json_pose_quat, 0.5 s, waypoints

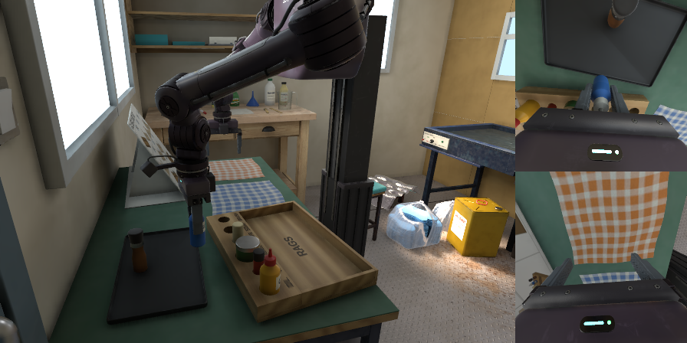R 271 -263 100, 0 0 -100, -100 5 0, 110. L 428 283 101, 1 0 -100, 12 -99 0, 33. Base. Camera 467 934 460, -25 -90 -35, -96 27 0
{"right": {"position": [0.271, -0.263, 0.100], "rotation": [0.001, -0.687, 0.726, 0.001], "gripper": 0.110}, "left": {"position": [0.428, 0.283, 0.101], "rotation": [0.001, -0.998, -0.061, -0.003], "gripper": 0.033}, "base": [0.000, 0.000, 0.000]}

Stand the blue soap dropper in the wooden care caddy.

{"right": {"position": [0.271, -0.264, 0.100]}, "left": {"position": [0.344, 0.225, 0.105], "rotation": [0.001, -0.998, -0.060, -0.002], "gripper": 0.022}}
